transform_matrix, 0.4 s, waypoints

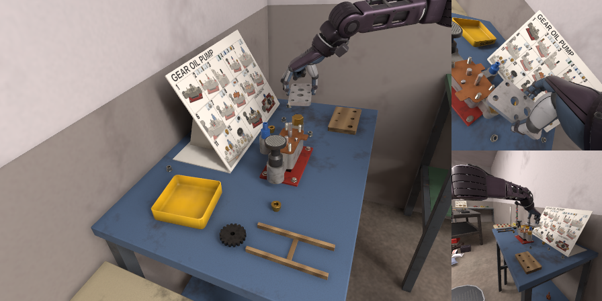R 536 -356 160, 0 -1 -100, 100 2 0, 52, tips 13 5 105, 19 70 105, 5 70 105, -8 35 47, -18 35 43. Base. Camera 493 432 518, 27 -77 -57, -96 -27 -10
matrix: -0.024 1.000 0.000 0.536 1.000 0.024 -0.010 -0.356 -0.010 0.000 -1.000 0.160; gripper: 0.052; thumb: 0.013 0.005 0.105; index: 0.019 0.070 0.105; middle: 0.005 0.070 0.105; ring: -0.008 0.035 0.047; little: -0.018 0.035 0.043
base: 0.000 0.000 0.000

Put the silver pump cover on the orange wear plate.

matrix: 0.154 0.988 -0.004 0.553 0.988 -0.154 0.001 -0.251 0.000 -0.004 -1.000 0.153; gripper: 0.037; thumb: 0.015 0.039 0.099; index: 0.018 0.053 0.103; middle: 0.004 0.052 0.101; little: -0.018 0.035 0.042
